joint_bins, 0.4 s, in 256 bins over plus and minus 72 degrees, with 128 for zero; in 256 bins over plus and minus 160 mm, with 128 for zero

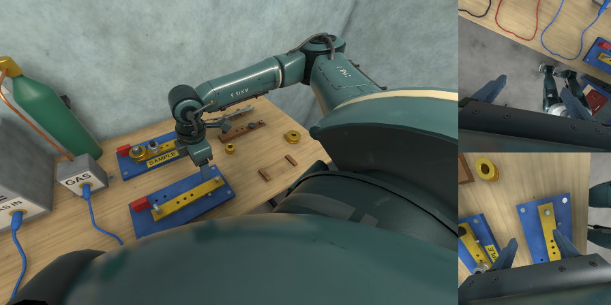R joints 86 51 -98 121 -98 82 -9, 374 -183 95, 0 0 -100, -99 17 0, 72. L joints 20 113 9 132 -53 96 -138, 259 327 326, 0 0 -100, 0 -100 0, 110. Torso joints 440. Base. Head -41 50. Camera 88 -50 514, 49 -42 -77, -66 -76 0

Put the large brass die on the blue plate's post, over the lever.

130 159 122 134 127 124 103 166 128 128 129 128 129 128 128 255 126 128 128 128 128 128
